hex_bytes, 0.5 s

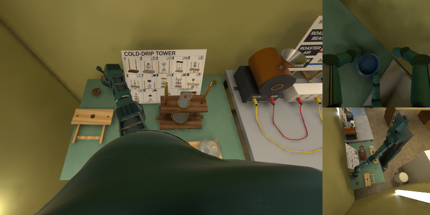R -261 708 564, 12 84 53, 94 -27 21, 77, tips 0 -47 153, 41 24 152, -41 23 152. Base. Camera 1460, 0 88 47, 100 0 0

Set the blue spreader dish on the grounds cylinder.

7F57F8816800800800AB08008947E575C7A47E28A17A47DE800800800
